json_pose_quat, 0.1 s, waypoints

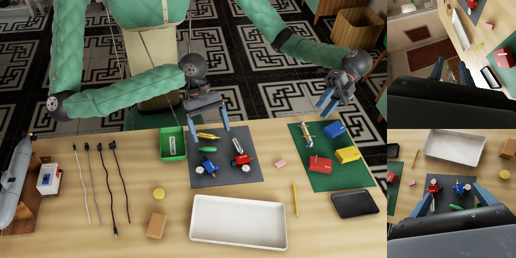R 755 81 152, 60 12 -79, 17 -99 -2, 98. L 797 425 206, 53 -79 -30, 24 47 -85, 36. Camera 1373 -117 920, -64 15 -76, 24 97 -2
{"right": {"position": [0.755, 0.081, 0.152], "rotation": [0.037, -0.943, -0.076, -0.322], "gripper": 0.098}, "left": {"position": [0.797, 0.425, 0.206], "rotation": [0.301, -0.045, 0.804, -0.510], "gripper": 0.036}}

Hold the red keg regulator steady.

{"right": {"position": [0.761, 0.113, 0.130], "rotation": [0.030, -0.956, -0.059, -0.287]}, "left": {"position": [0.813, 0.420, 0.191], "rotation": [0.300, -0.048, 0.805, -0.510]}}
